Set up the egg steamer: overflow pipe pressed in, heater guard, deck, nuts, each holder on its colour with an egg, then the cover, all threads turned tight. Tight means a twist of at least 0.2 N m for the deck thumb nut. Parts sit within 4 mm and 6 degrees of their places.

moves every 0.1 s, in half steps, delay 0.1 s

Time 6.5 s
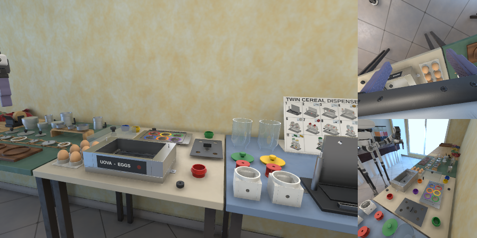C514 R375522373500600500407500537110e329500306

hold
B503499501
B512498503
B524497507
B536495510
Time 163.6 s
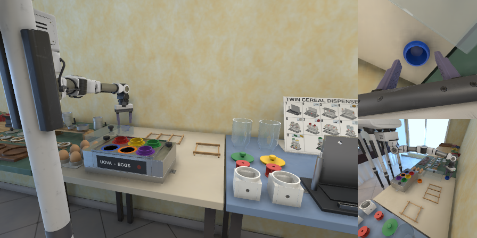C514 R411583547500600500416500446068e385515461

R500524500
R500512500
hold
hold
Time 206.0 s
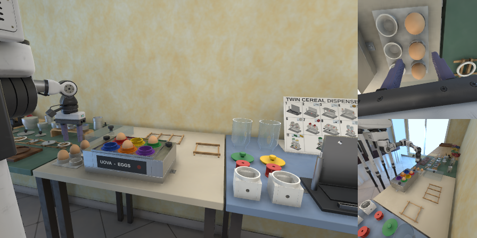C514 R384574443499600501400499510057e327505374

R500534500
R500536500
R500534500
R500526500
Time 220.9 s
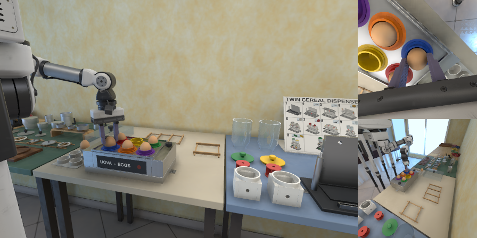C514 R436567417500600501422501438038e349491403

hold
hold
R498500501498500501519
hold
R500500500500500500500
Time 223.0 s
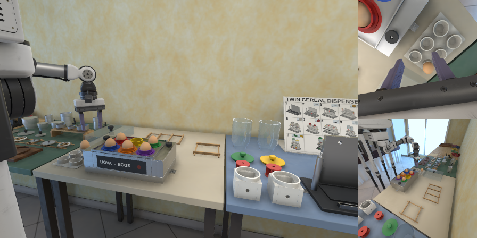C514 R403561445500600500422500438057e335495386

R429546563
R444546548
R466542530
R483530516
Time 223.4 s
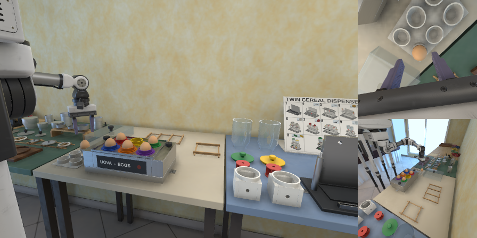C514 R389571457500600500422500438057e334501387

R494514506
hold
hold
hold
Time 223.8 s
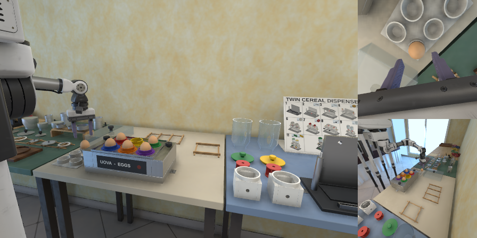C514 R388574458500600500422500438057e334502387

R503514501
R503526501
R502536499
R500538500
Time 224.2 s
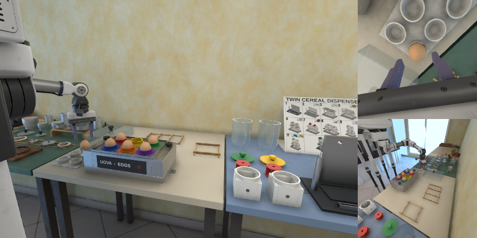C514 R388579458499600500422500438057e334504388

R500534500
R500526500
R502514499
hold
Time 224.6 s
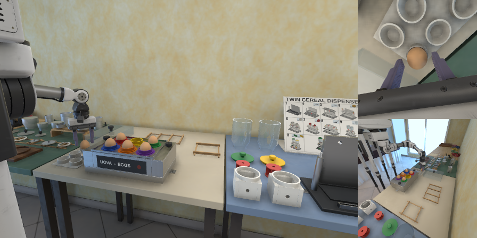C514 R388585458500600500422500438057e334507388

R500500500
hold
R500500500500500500497
R500500500500500500496
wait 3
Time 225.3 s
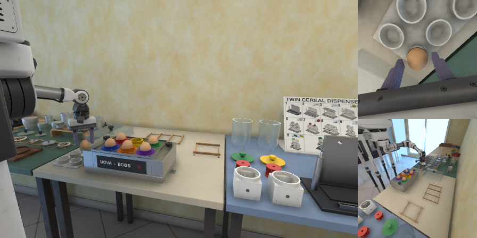C514 R388585458500600500422500438053e334507388

R500500500500500500497
hold
R500500500500500500497
hold
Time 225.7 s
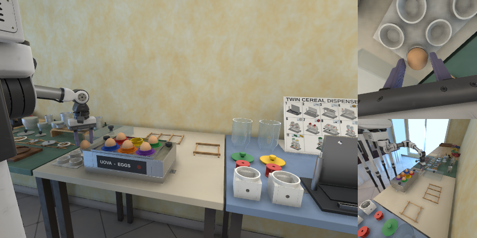C514 R388585458500600500422500438047e334507388

R500500500500500500497
hold
R500500500500500500497
hold
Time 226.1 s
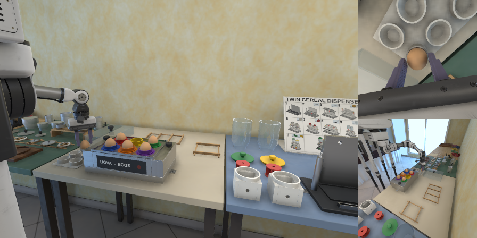C514 R388585458500600500422500438041e334507388

R500500500500500500497
hold
R500500500500500500497
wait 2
R500496500
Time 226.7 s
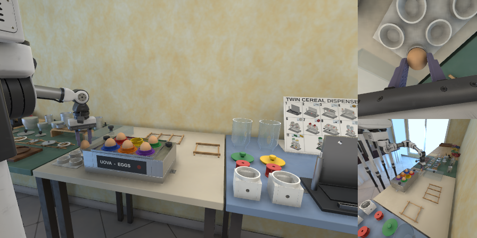C514 R388585458500600500422500438038e334507388

R500480500
R502458499
R512434496
R525420491
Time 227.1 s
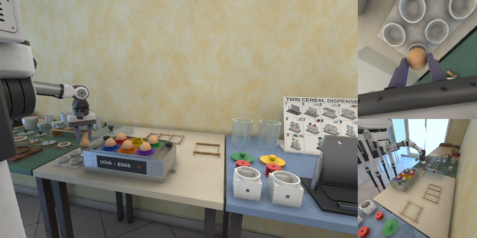C514 R389576458500600501422500438038e334502388

R543420484
R562428476
R574438472
R582448470
